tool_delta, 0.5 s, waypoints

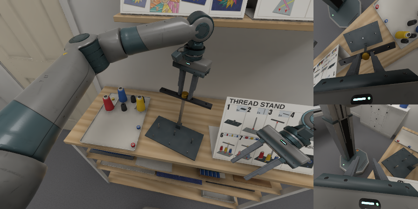R 294 485 166, -72 64 -28, -36 0 93, 49. L 123 373 435, 0 100 0, -76 0 65, 38. Base. Head 6 45. Camera 630, 0 71 70, 100 0 0

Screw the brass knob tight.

R500500500 L500499500500500356500 B500500500
